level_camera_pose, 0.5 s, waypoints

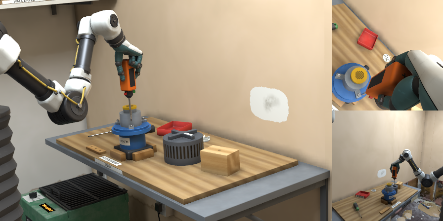R -155 319 1892, -4 100 1, 65 1 76, 35, tips 12 21 124, 24 71 125, 6 72 125, -10 43 56, -22 42 51. Base. Camera 640, -2 23 97, 100 7 0
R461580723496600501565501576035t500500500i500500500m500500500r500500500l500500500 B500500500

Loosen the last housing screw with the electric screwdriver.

R460584723496600501565502576021t504541484i498480494m499480492
